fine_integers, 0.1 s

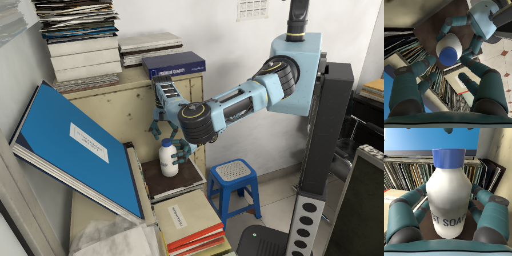R 485 235 326, 50 86 -7, 87 -50 0, 68, tips 19 -40 131, 19 44 131, -19 43 131, -19 -41 131. L 486 247 436, 5 3 -100, -95 -29 -5, 42, tips 18 29 131, 19 -29 131, -19 -29 131, -19 29 131. Camera -12 991 980, 39 -77 -50, -91 -42 -6
48546,23469,32575,-16475,-9522,-15395,6796,1860,-4028,13050,1857,4388,13099,-1857,4314,13103,-1857,-4103,13109,48584,24692,43575,-24857,18380,-372,4218,1824,2935,13057,1857,-2903,13072,-1857,-2927,13129,-1857,2902,13074

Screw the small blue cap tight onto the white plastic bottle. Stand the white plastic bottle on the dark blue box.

48546,23467,32559,-16463,-9523,-15379,5300,1860,-1344,12550,1857,6,11996,-1857,-68,11904,-1857,-22,12008,46489,27786,46477,-22679,18750,185,4226,1820,2921,13056,1857,-2943,13056,-1857,-2939,13084,-1857,2944,13059
